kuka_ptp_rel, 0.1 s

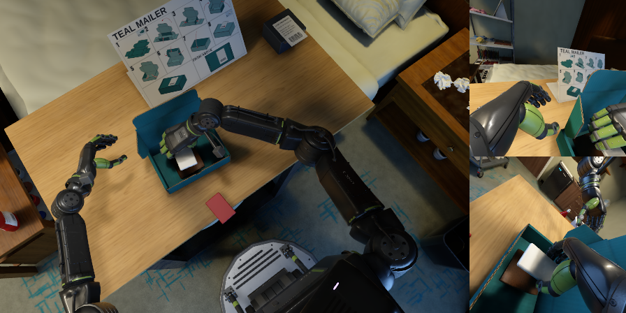R joints 74 14 -67 61 86 -64 -43, 605 10 99, 14 -1 -99, 17 98 2, 53, tips 15 13 124, 21 81 125, 4 81 125, -13 80 121, -28 77 109. L joints 81 39 -85 56 135 -35 -2, 691 169 170, 3 -77 -64, -99 7 -13, 47, tips 15 -16 125, 21 -78 126, 4 -78 126, -13 -79 122, -27 -81 109. Torso joints 360. Base. Camera 225 81 1125, 25 -18 -95, -58 -81 1

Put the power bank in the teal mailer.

R: GRIP(37.8)
